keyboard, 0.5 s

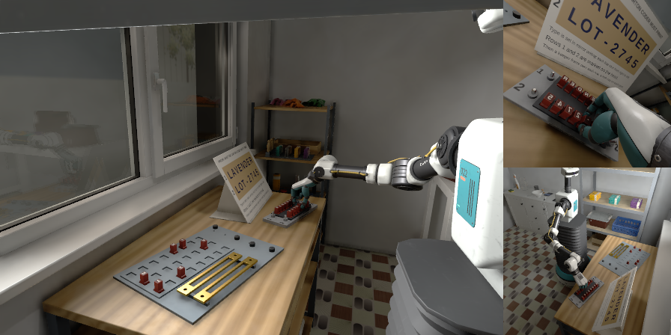R 216 495 1293, 0 100 0, -81 -1 59, 5, tips 15 32 124, 16 60 125, 7 44 70, -10 41 62, -22 39 56. Base. Camera 544, 0 25 97, 100 -2 0

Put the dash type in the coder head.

> a1 f5 x5
